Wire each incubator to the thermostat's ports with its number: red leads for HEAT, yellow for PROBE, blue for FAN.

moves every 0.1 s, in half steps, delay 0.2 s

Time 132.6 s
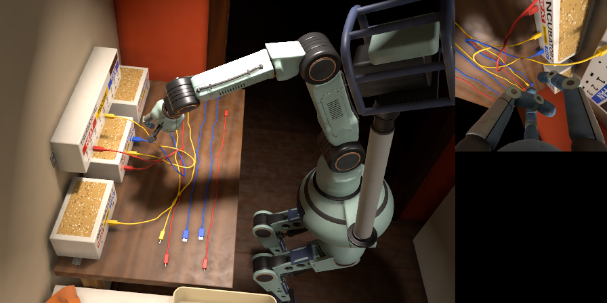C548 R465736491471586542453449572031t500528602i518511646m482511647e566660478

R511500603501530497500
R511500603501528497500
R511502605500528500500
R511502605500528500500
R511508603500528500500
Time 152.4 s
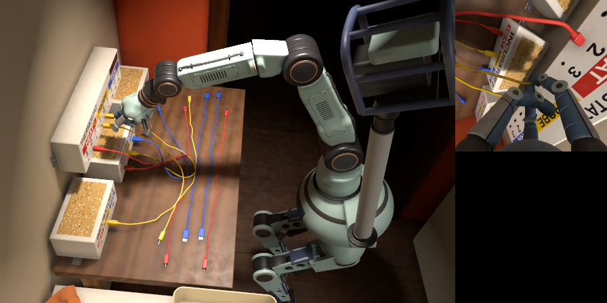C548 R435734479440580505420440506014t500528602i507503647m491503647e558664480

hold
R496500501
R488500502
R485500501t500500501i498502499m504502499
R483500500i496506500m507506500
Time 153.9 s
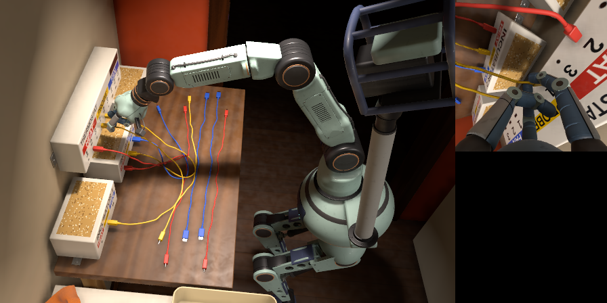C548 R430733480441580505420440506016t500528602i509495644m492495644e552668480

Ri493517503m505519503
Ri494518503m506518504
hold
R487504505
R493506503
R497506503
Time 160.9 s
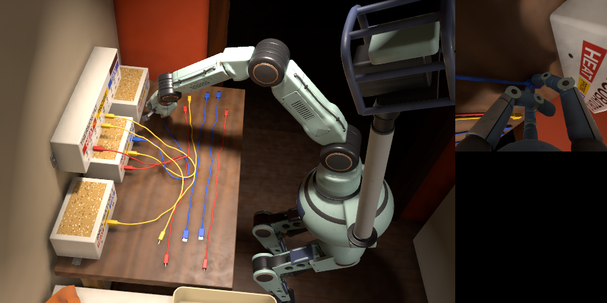C548 R457779546480586546466449579017t500528603i510502642m490502642e541679495

Ri481498488m520499488
Rt500500499
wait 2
R503490501496500508500
R503478501491500516500
R507466502486500525500
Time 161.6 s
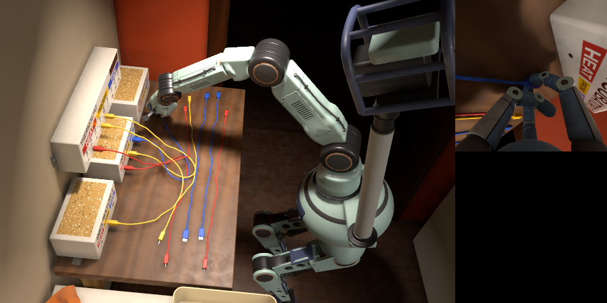C548 R457779546479586546466449580016t500528602i510499641m490499641e542678495

R507462502483500530500
R506458500482500532500
R508460499485500533500
R506464500486500531500
R506468500489498528500
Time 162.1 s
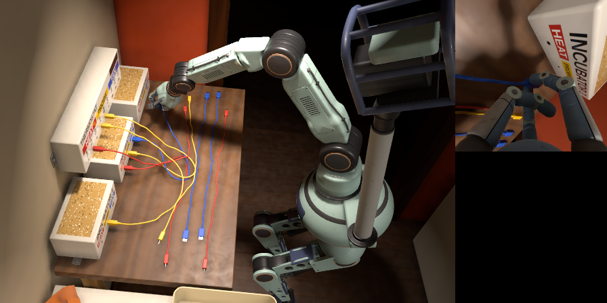C548 R458769546457584534479454586016t500528602i510499641m490499641e553669495

R504474499492498524500
R502484499494500519500
R502492499494500513500
R499494498495500510500
R500494500496500512500
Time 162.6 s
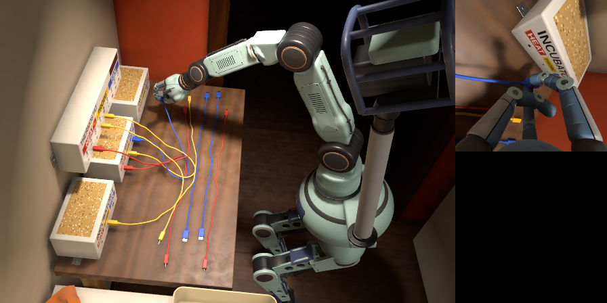C548 R459762546440575527489458590016t500528602i510499641m490499641e560665495

R502494499496500512500
R503496501498500511500
R504514500499500509500
R508536499500500506500
R510548498
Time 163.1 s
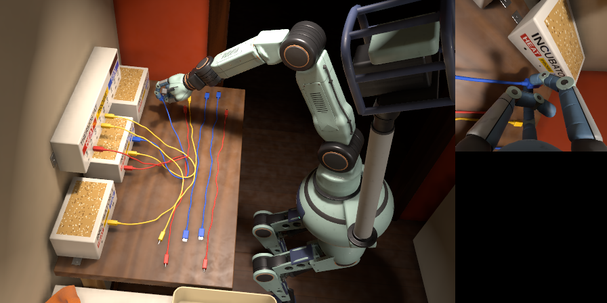C548 R460762546433570525493460591016t500528602i510499641m490499641e561664495

R509544501
R504534500
R503528501
R500526500
R500524500
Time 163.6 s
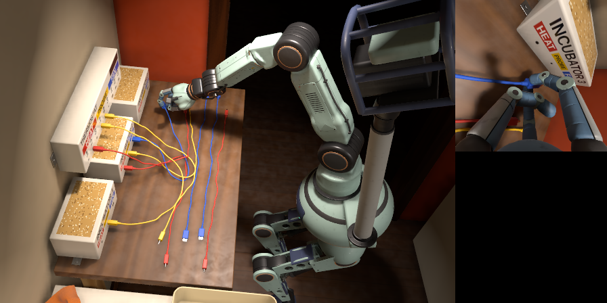C548 R462772545432569525493460591016t500528602i510499641m490499641e556667498

R500518500
R500512500
R500506500
hold
hold
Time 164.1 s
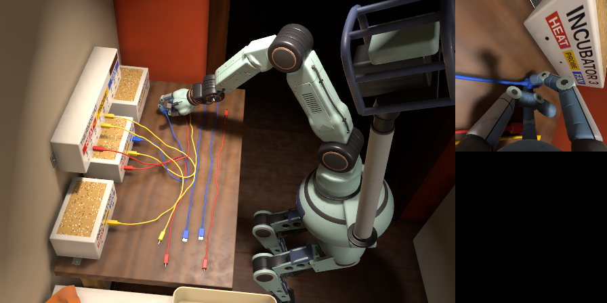C548 R462778545432569525493460591016t500528602i510499641m490499641e554669499

hold
Ri509505499m491505499
hold
Ri509505498m491505498
Rt500500501i511508500m489507500
Ri509509505m490509505
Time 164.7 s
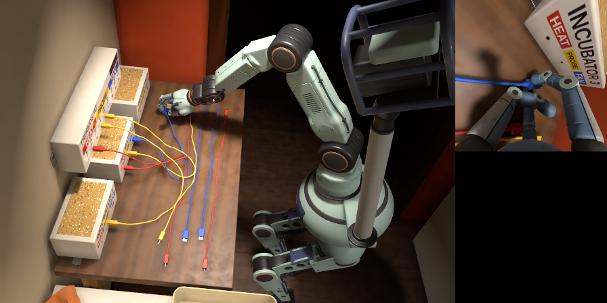C548 R462778545432569525493460591024t500528602i516503639m484503639e554669499

Ri504507506m496507506
Ri499503505m501504505
Ri498501503m505502504
Rm505501504
Rm502501504
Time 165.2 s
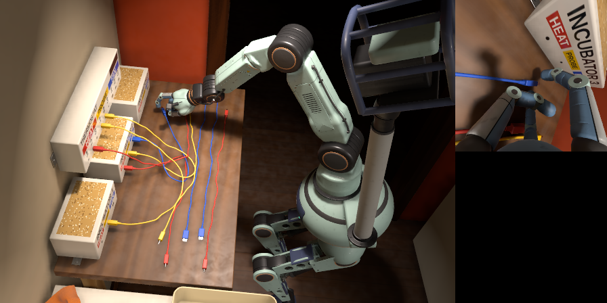C548 R462777545432569525493460591037t500529603i524512645m478512644e554669499

Rm497500503
Rm491500501
Rm486499499
R499498498502500493500m485496497
R499496498503500484500m485495496
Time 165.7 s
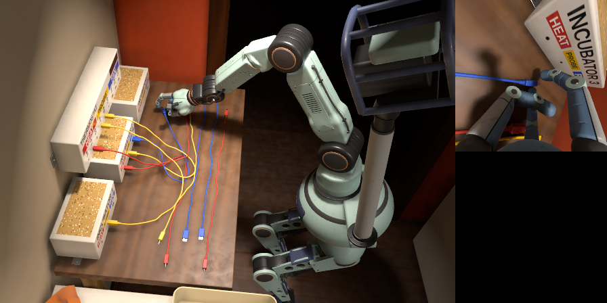C548 R462777545432568525493460591036t500528603i523512646m481513647e554669499

R500500494501498480500m486496497
R499498498503500484500m491498499
R500498504505502490500m498501503
R499498503m510502504
Rm517507503
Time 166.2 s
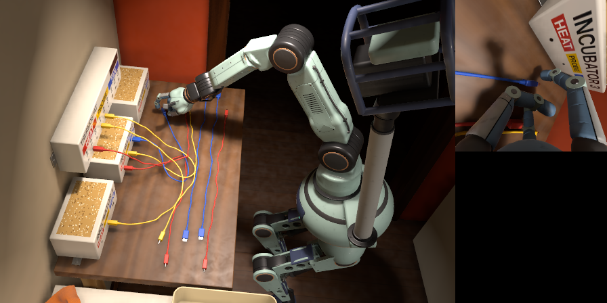C548 R462776545440575527488458590043t500529603i523512646m468509642e554669497

Rm516506502
R500500500499500498500m505501501
Ri500501500m497498500
Rm494497500
R500500500500500500500i500501501
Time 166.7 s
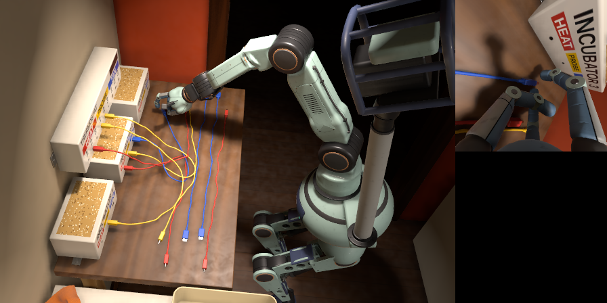C548 R462776545441576528488457590036t500529603i523512646m482515647e554669497

R500498500497498503500
R504496499491494505500
R504496499488492502500
R503496497490494497500
R502500495495496491500
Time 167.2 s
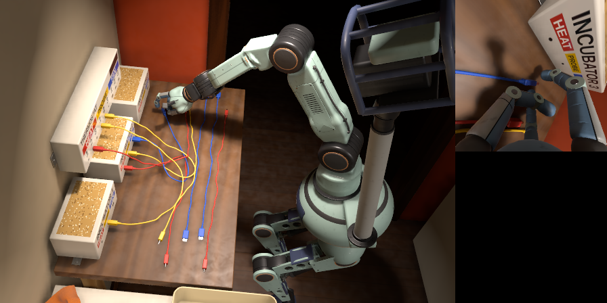C548 R462776545439575524487461591038t500528603i523513647m477513647e555668498

R503500497498498488500
R501500497502500489500
R501502497504502488500
R500502496506502487500
R500502496508502486500
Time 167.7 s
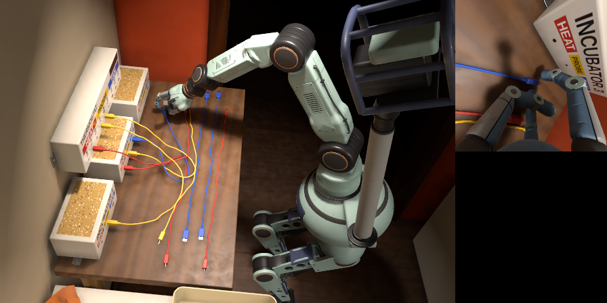C548 R463775544445581520481464591038t500528603i523513647m477513647e555668498

R501504497510502486500
R501504497512504487500
R501506497517506489500
R501506497520506490500
R495504498515504494500
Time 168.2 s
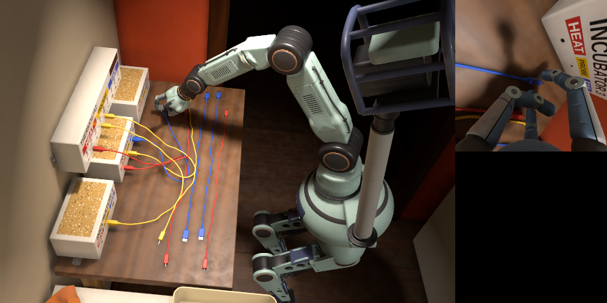C548 R463776543455584529479458588038t500529603i523513647m477513647e553669496

R488500496
R485498495
R483498494
R483500494
R485502493
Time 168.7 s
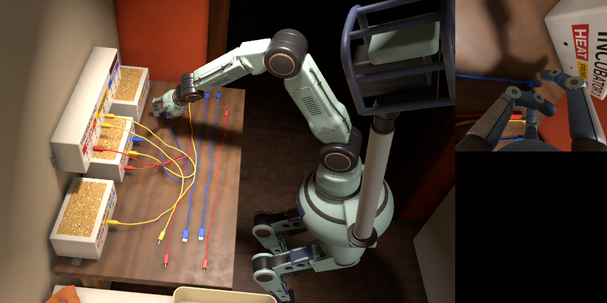C548 R460777542458583537479452585038t500528603i523513647m477513647e550671494

R490496495
R495488498
R500482500502500495500
R503482501505500485500
R503484503509500478500
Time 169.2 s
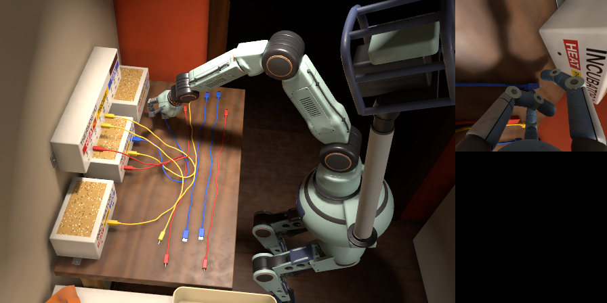C548 R458775541459583537479452585038t500528603i523513647m477513647e549671494

R503488503511500472500
R503490503510500475500
R505492502509500479500
R503494503508500486500
hold
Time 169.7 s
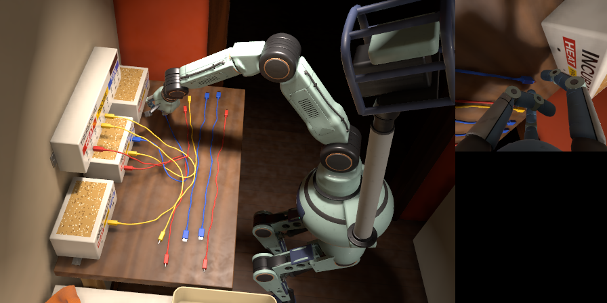C548 R459772542476586544469450581038t500529603i523513647m477513647e546674493

R500500500499500498500
hold
hold
hold
hold
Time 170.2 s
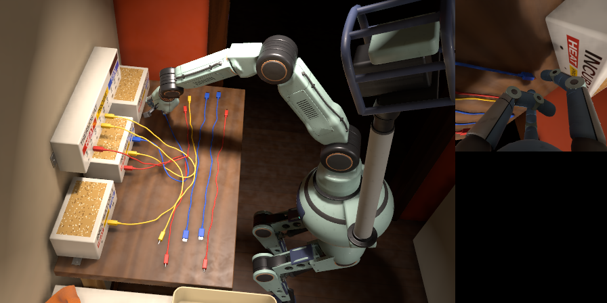C548 R460771542480587546466450580038t500529603i523513647m477513647e545675493

hold
R506512504500498500500
R510526509
R510532509500498500500
R507530506500498500500
R503522503
R503516501
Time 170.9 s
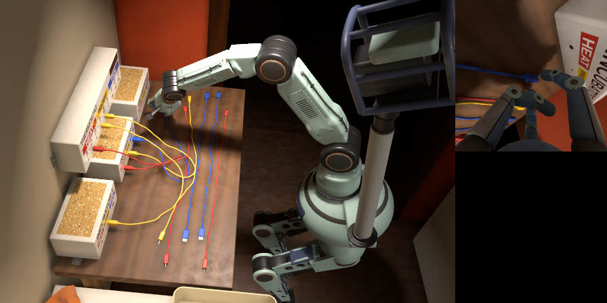C548 R461776544480587546465450579038t500529603i523513647m477513647e544676494

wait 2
R500500500
hold
Ri492495500m508495500
Ri483490495m517490495
Ri480488490m520488490
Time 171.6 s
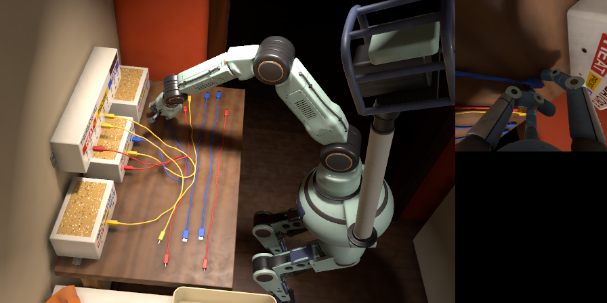C548 R462779544480587546465450579038t500529603i523513647m477513647e543676494

Ri480488488m520488487
Ri480490486m520490486
Ri479494485m521493485
Ri478497485m522497485
Ri478498486
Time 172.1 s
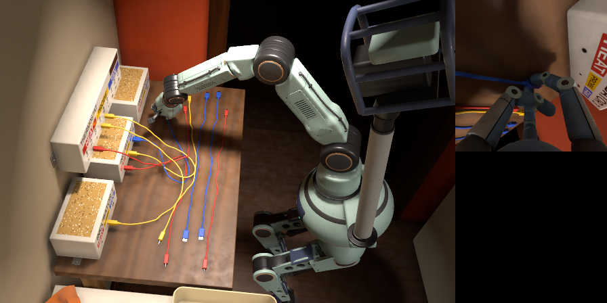C548 R462779544480587546465450579016t500528603i510500641m490500641e543676494

hold
Rt500500499
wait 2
R500486500
R500470500
R502456499
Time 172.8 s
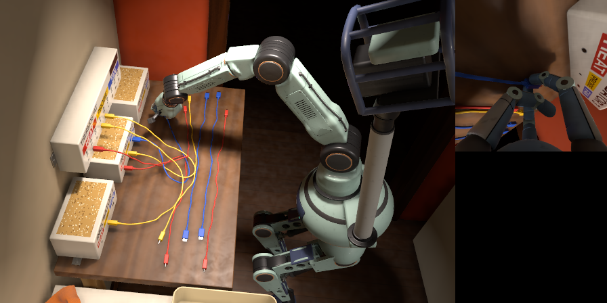C548 R462779544480587546465450579016t500528602i510499641m490499641e544676494

R504448499499498503500
R515434499491492510500
R523422500483486517500
R530414500481482522500
R530416500479480523500
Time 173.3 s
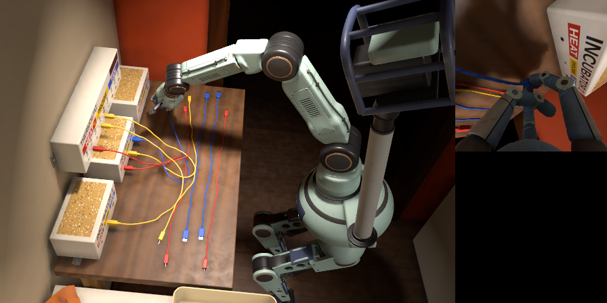C548 R463764544473587541464452580016t500528602i510499641m490499641e555667493

R525418497479480523500
R518422496479480523500
R509434495477480524500
R499444496477480524500
R492456496476480522500
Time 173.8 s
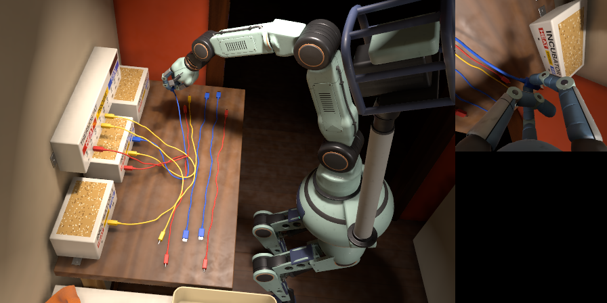C548 R470742542450585517459459582016t500528602i510499641m490499641e572658490

R490464497476478522500
R486468497476478522500
R484468497474480521500
R483468496474480521500
R482470496474480521500
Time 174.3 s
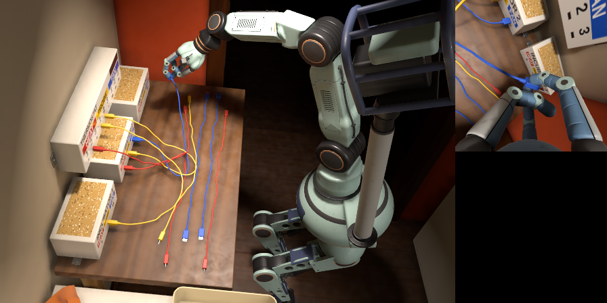C548 R467731540433573488451469582016t500528602i510499641m490499641e571659495

R482472496475480518500
R480476497475480518500
R480482497472480517500
R478486498470480518500
R475494496472482517500
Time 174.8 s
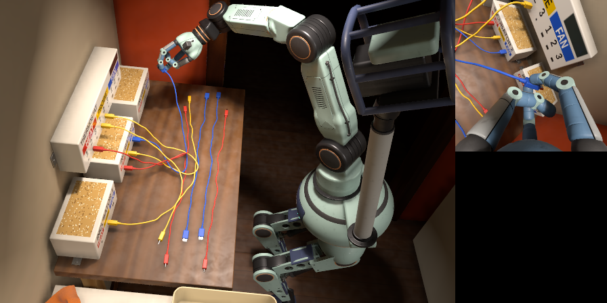C548 R462723538427555459441480578016t500528602i510499641m490499641e564665506

R473500495472482517500
R468508495472480517500
R464518496471480515500
R464526494471480515500
R464532494471480513500
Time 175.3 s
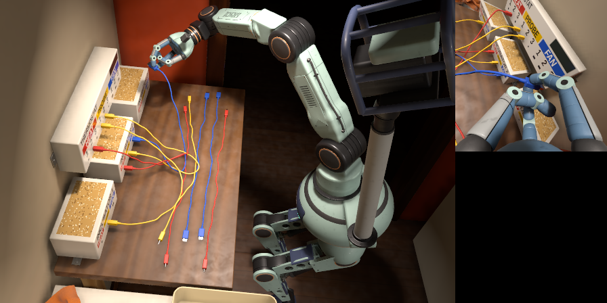C548 R454722537431530434429490570016t500528602i510499641m490499641e553678519

R462536495468480512500
R463538497470482511500
R464540496479488508500
R468540499489494504500
R472534500
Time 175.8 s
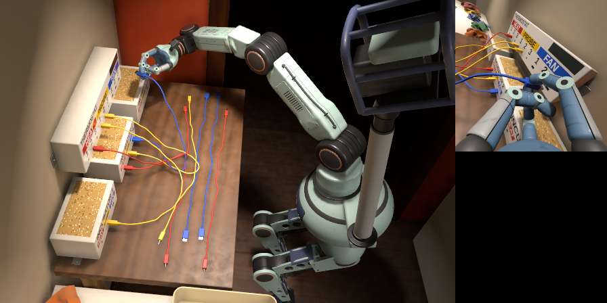C548 R444730535442503418418499558016t500528602i510499641m490499641e539702530

R479526501
R488514502
R496504501
hold
hold
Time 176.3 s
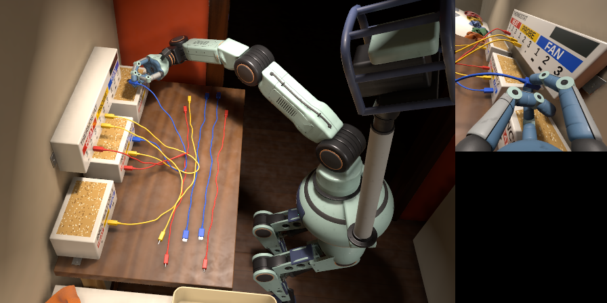C548 R438737535444500417417500556016t500528602i510499641m490499641e535710532

hold
hold
hold
R496498489500494500500
R489494476502486499500
R484492468501480497500
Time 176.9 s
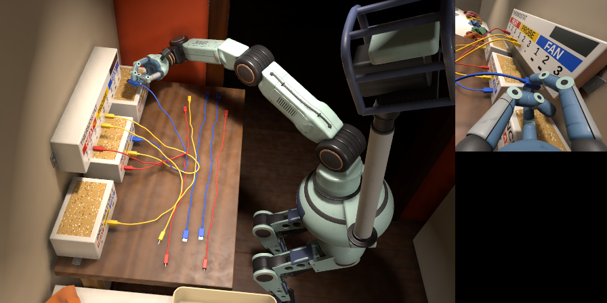C548 R438737534445500417417500555016t500528602i510499641m490499641e535710532

R482490462501478497500
R482492464499480498500
R484494470499486498500
R489498481499492498500
R492500490
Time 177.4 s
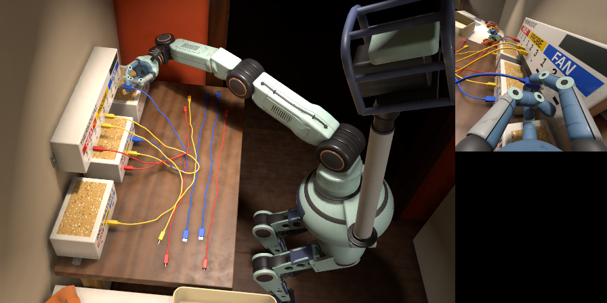C548 R434735525460502408408502540016t500528602i510499641m490499641e529726531

R496500495
hold
hold
hold
hold
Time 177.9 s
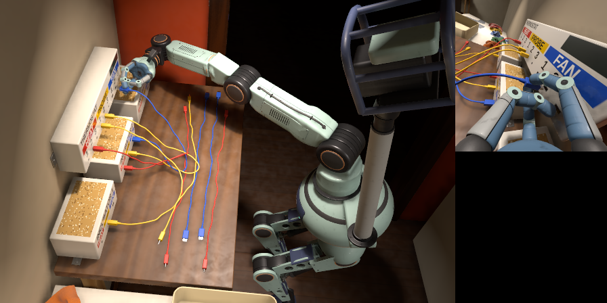C548 R433734523461502408408502539016t500528602i510499641m490499641e528729531

hold
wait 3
R496500501501502502500
R492500501501504502500
R491500499501506502500
R491498499500506500500
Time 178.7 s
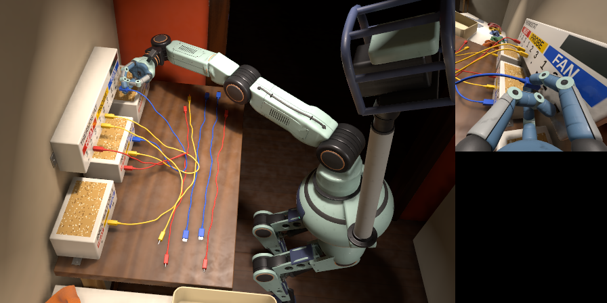C548 R432734523460502408408501540016t500528602i510499641m490499641e528729531

R491498499500510500500
R493500498500512500500
R497500499502508499500
R497500499502504499500
hold
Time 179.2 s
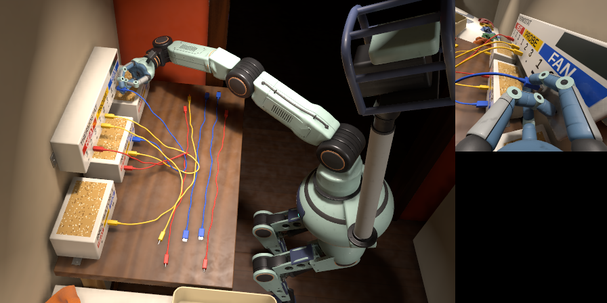C548 R431734523453502412412501547016t500528602i510499640m490499640e530719529

hold
hold
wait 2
R497500503500508500500
R497500503500516500500
R497500503500520500500
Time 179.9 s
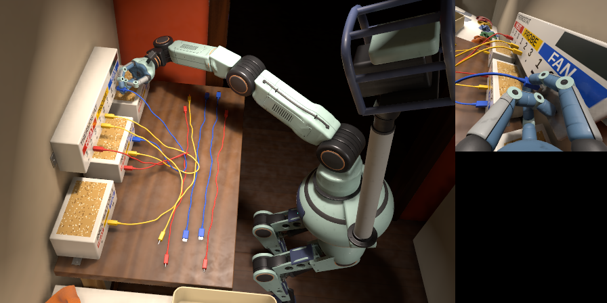C548 R430734523452502412412501548016t500528602i510498640m490498640e530715528

R498500505500522500500
R496500508500524500500
R496500508500522500500
R498500505500514500500
R498500501
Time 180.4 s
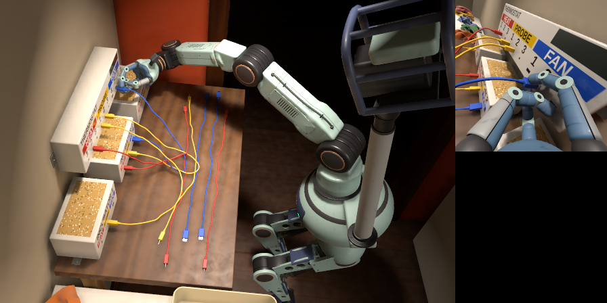C548 R430734524436502423423501564017t500528602i510498640m490497640e535701523

hold
hold
hold
hold
hold
hold
